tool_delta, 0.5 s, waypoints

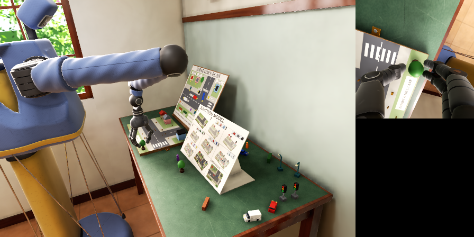R -273 635 1165, -2 100 -3, -80 -3 -60, 41, tips 0 -33 177, 15 31 177, -15 31 178. Base. Camera 702, -4 39 92, 100 10 0

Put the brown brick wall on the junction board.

R500500476500500500502t500499500i500501501m500501500 B500500500
